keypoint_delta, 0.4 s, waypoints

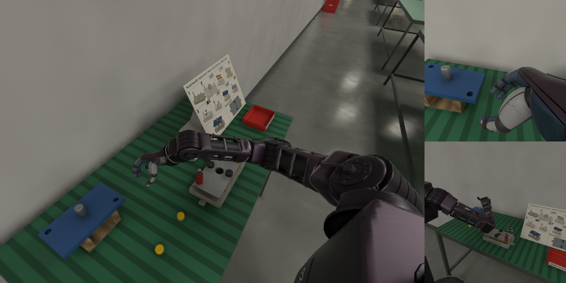R -183 532 377, -35 84 -41, -76 0 66, 37, tips 13 16 104, 19 66 105, 5 66 105, -8 33 55, -18 33 50. Base. Camera 1493, 4 69 72, 100 -5 0

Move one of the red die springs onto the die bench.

R602477521581537582561536571t500497501i500500500m500500501r500500500l500500500 B500500500
